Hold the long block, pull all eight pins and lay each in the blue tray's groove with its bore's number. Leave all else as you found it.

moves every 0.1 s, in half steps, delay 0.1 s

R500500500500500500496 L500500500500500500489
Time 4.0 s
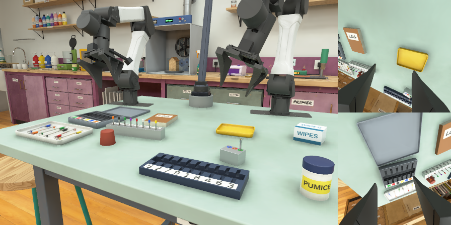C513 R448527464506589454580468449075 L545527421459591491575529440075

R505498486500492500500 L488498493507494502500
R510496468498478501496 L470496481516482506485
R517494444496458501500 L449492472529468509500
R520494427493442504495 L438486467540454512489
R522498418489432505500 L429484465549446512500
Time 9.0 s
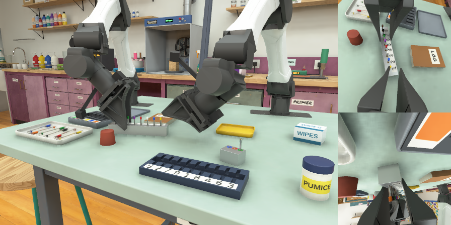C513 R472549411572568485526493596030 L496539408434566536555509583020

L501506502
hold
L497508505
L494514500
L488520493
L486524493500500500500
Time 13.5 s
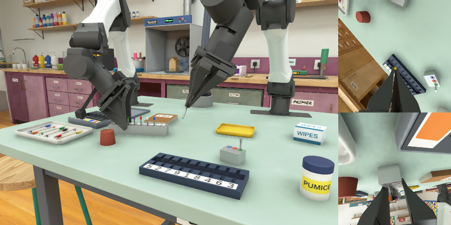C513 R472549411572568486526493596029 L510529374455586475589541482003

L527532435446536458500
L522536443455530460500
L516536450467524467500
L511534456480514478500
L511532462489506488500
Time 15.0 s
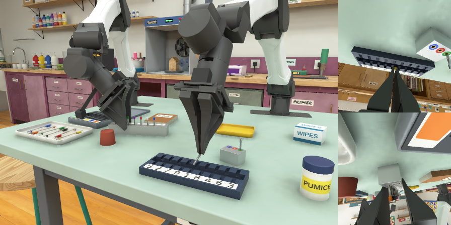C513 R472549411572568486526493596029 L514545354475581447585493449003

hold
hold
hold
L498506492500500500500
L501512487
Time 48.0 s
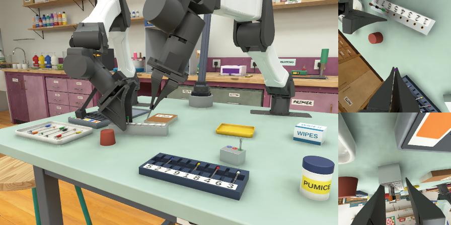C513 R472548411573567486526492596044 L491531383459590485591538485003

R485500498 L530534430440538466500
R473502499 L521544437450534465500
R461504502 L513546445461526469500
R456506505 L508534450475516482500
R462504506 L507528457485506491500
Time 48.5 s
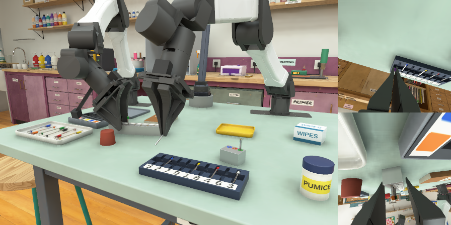C513 R468548411573567485526493596044 L497541367475586456586500450003

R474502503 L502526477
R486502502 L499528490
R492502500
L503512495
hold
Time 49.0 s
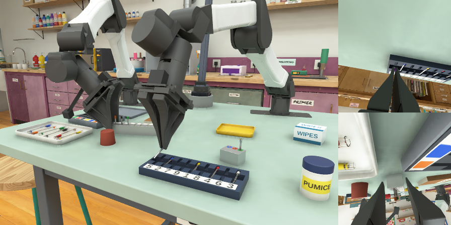C513 R462549412572567485526493596044 L497545362476584451585494448003

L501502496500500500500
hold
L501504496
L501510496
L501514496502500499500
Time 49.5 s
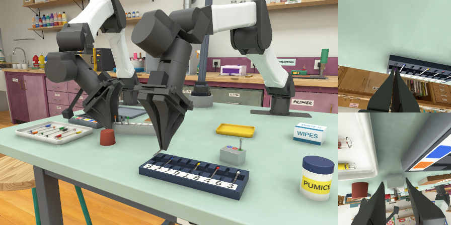C513 R462549412572567485526493596044 L497545361476584451585494448003

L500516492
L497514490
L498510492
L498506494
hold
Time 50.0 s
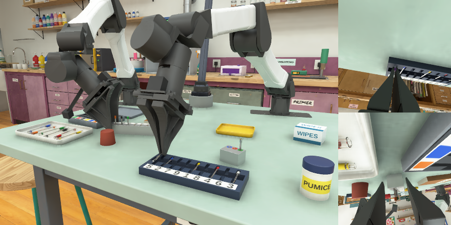C513 R462549412572567485526493596044 L497548360476584451585494448003

hold
hold
L504504499505502497500
L504504501507500496500
L505504503507500496500
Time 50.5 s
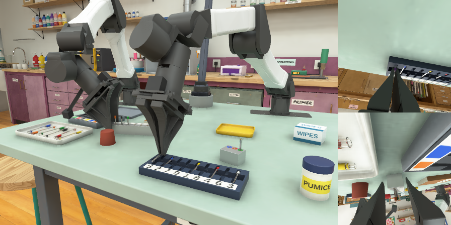C513 R462549412572567485526493596044 L497547360476585453585494447003

L505506503
L504500499
L501496498
L501496498501500502500
hold
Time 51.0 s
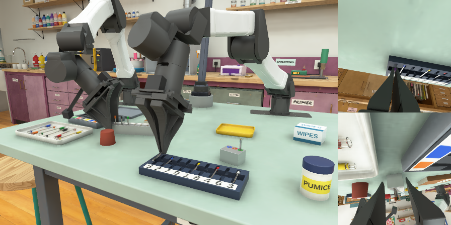C513 R462549412572567485526493596044 L497547360477586454585494447003

hold
hold
R498496499 L501496498500500500510
R496492499498500501497 L500494500500500500517
R496492499 L494478510501500504500
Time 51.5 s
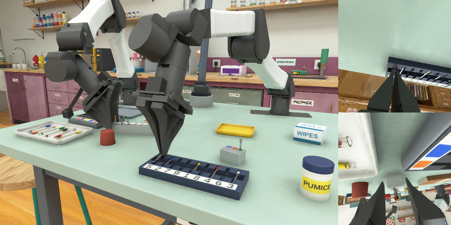C513 R462548412572567485526493596044 L497547361477586455585494447003

R498494501498500499460 L492466518506496509500
R498496501498500499460 L492454533521484519500
R498496501498500501490 L493448545539470531500
R498494501498500501490 L486450559551462538500
R496498501500500500490 L485468564557460535500
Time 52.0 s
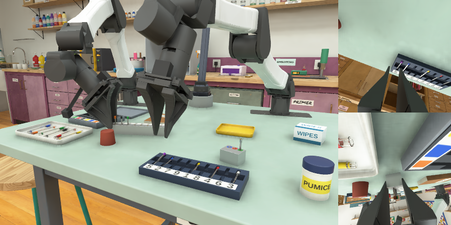C513 R462548412572567485526493596029 L495538367469589465590515459020

R486518510506500507500 L484482566561460530500
R478536518510500514500 L479476561561458528500
R476540519510498516500 L476476560560458524500
L473482563563458519500
R476538521 L469488570563460513500
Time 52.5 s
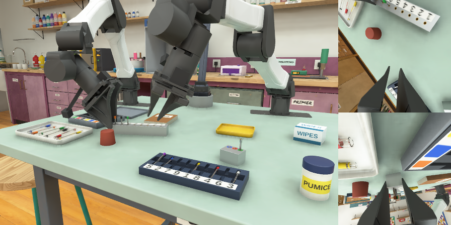C513 R461549412572568485526493596029 L491535382456590498590544505020

L461492574565462510500
L463494572566462506500
L462498570567462503500
L458504571566464499500
L456514571563466496500
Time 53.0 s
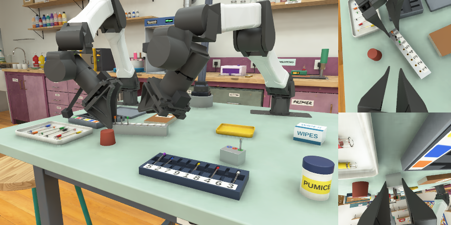C513 R461549412572568485527493596029 L482535398447580529578532554020

L457526565550476495500
L460536554534484495500
L466532536516492498500
L472528520506496498500
L482524509
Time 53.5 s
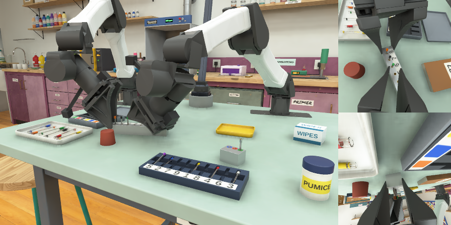C513 R461549412572568485527493596029 L473542410445571543569510572020

L487522507
hold
L495508503500500500500
hold
hold
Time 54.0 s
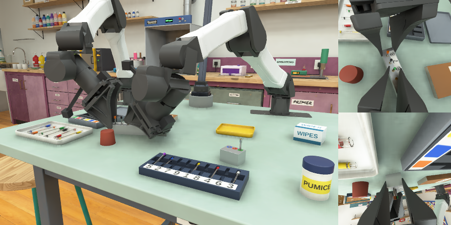C513 R461549412572568485527493596029 L471544411445571543569510572020

L499506502501500498480
hold
L499504502
L499504502500500500500
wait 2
L493478504502502506500
L489450505502502514500
L484426508503504520500
L480406511502506522500
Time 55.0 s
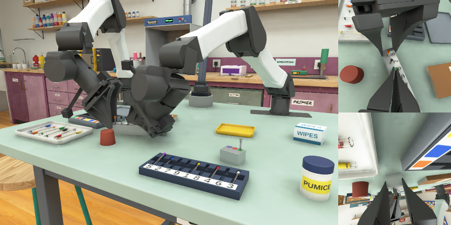C513 R461549412572568485526493596029 L471544411444571543568510572003

L482390509502506524500
L484382508
L484388510501504520500
L490406509498504515500
L506436492488508511500
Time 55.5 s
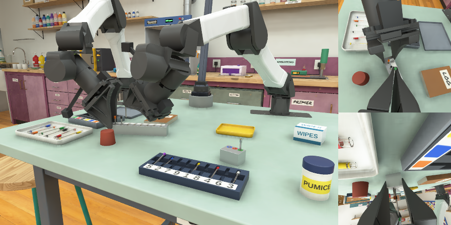C513 R461549412572568485526493596029 L470533411442569543568513572003

L523462476478512510500
L544476454459518511500
L565488434444522508500
L577492422433524505500
L580490419431526503500
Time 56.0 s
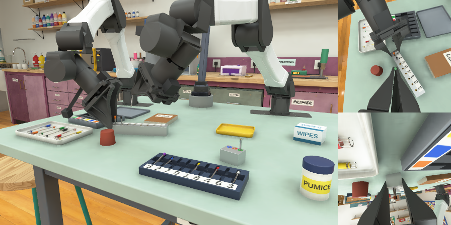C513 R461549412572568485526493596029 L479525401441575530575538555003

L579490424432528499500
L581496423433530495500
L582506419433532490500
L584512416434532484500
L583516414435532480500
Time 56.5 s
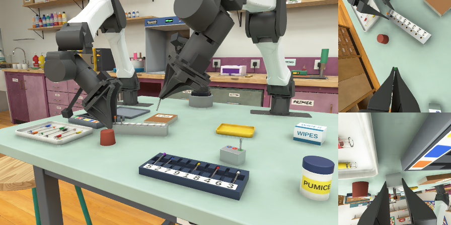C513 R461549412572568485526493596029 L496525385446584502583553514003

L582518417438532475500
L579520415441532472500
L579524415444532467500
L577536416447532462500
L574548417452530459500
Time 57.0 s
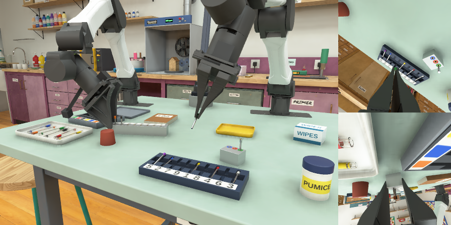C513 R461549412572568485526493596029 L516532363463588470590526465003

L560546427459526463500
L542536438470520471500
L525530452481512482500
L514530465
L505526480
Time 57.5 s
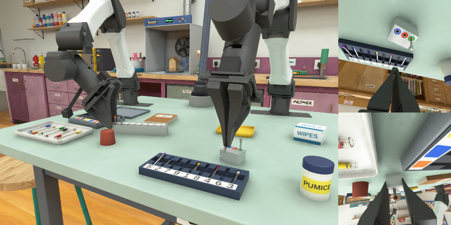C513 R461549412572568485526493596029 L526540349476584452585494448003

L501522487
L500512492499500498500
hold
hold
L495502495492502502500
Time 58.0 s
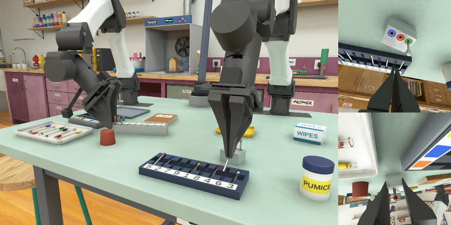C513 R461549412572568485526493596029 L526544347477585452585494447003

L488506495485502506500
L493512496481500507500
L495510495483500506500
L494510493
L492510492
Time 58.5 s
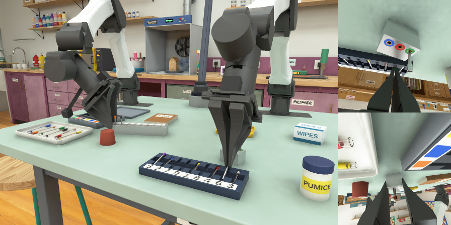C513 R461549412572568485526493596029 L525547346474579445585492448003

L491508496
L497508497
hold
hold
L496508501
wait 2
L498506499
L497506497499500498510
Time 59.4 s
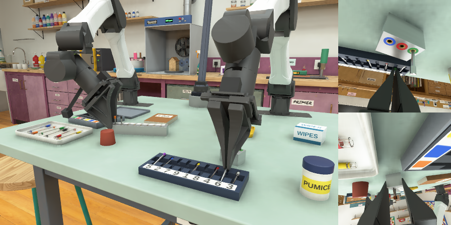C513 R461549412572568485526493596029 L524547345473578443585492448003

L497506497
hold
hold
L497504503
L496490509500500500500
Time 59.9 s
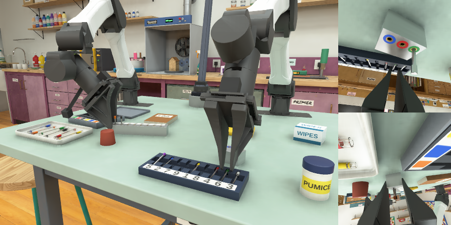C513 R461549412572568485526493596029 L524547344473577442585492448013

L490476517
L474466534499500502500
L454464547497500503487
L442468554495500503500
L435474554493500504500
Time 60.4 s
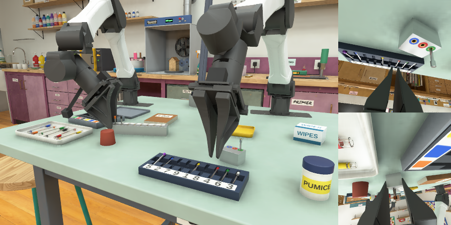C513 R461549412572568485526493596029 L518543351472577442585492448000

L433490552
L432504550497500503500
L439506543497500503500
L449510534497500503500
L462516522496500501500
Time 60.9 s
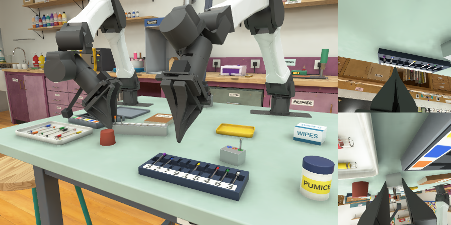C513 R461549412572568485526493596029 L503541362470574439585493448000

L472522513
L484522508
L491520504500500500500
hold
hold
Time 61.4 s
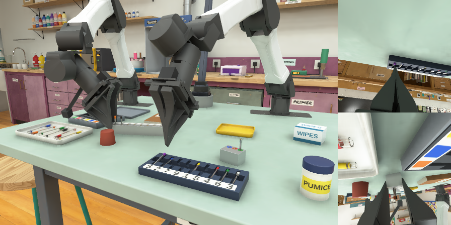C513 R461549412572568485526493596029 L498544364469572438585492448000

hold
L499514498
L500522494502500499500
L498522492
L500516492
L499508488
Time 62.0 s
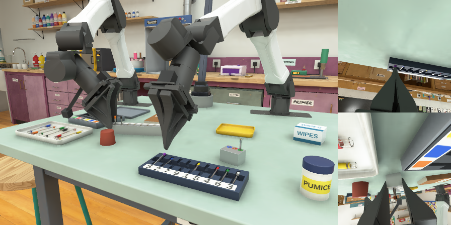C513 R461549412572568485526493596029 L498546364469573439585493448000

L499502488
L497502488
L497504490
hold
hold
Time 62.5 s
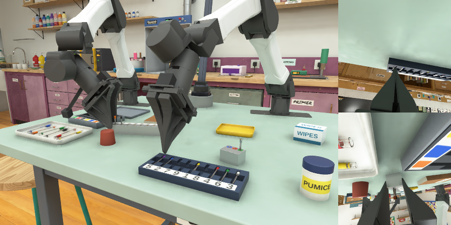C513 R461549412572568485526493596029 L498547362469572438585493448000

L501504498
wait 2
L496486509502500501516
L493466520508500506500
L495452530524490521500
L492444541541482533500
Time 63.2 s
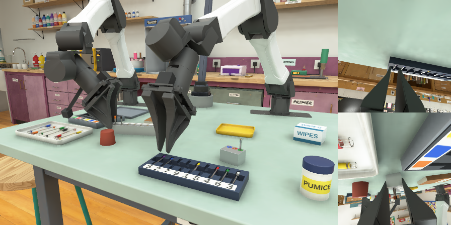C513 R461549412572568485526493596029 L497545363468573440585495448016

L482450552553478538500
L479462553559476536500
L477472554562472533500
L474478550563470529500
L472488551566470522500
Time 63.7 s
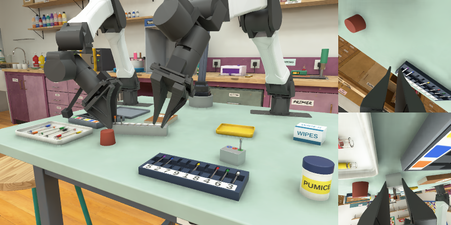C513 R461549412572568485526493596029 L493536375455583467589536470016

L471494555569470517500
L466500560569470513500
L463500565568470509500
L467502558567468505500
L466502558569468503500
